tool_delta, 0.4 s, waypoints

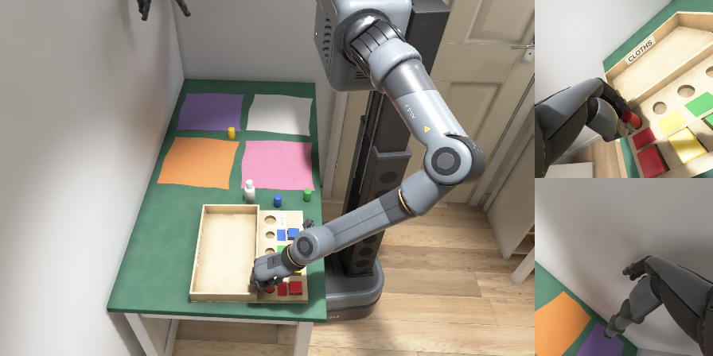R -288 524 1154, 0 100 0, -100 0 -10, 96, tips 17 -13 122, 29 106 123, 6 107 125, -18 107 121. L 5 984 568, 2 100 0, 100 -2 0, 18, tips 16 -27 124, 25 -64 126, 6 -60 124, -13 -41 60. Base. Camera 1051, 0 72 69, 100 0 0

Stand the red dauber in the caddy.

R500500500 L500501507502501500485t501494499i500505499m500501500r500499499 B501500500
